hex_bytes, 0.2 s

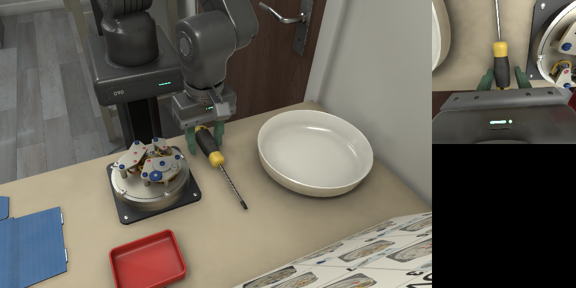R -19 469 498, 0 100 0, -90 0 -44, 48. Camera 485, 0 69 73, 100 -1 0

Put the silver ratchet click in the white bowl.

80080877D800800800914
